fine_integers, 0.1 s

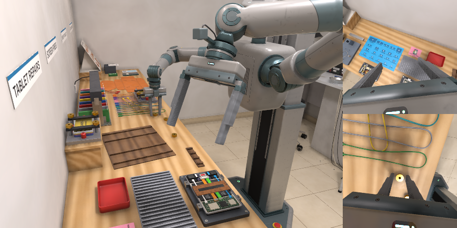R 456 -367 767, 0 0 -100, -100 0 0, 42. L 576 539 1103, 41 25 -88, 52 -85 0, 128. Base. Camera 783 1025 1361, -27 -88 -39, -96 29 1
45617,-36668,76691,22168,-22192,-34,4244,57639,53908,110317,-28106,-7899,-7151,12800,0,0,0

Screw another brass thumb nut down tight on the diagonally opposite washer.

45683,-36656,76648,22190,-22210,69,2044,57646,53908,110313,-28099,-7894,-7153,12800,4,14,-4
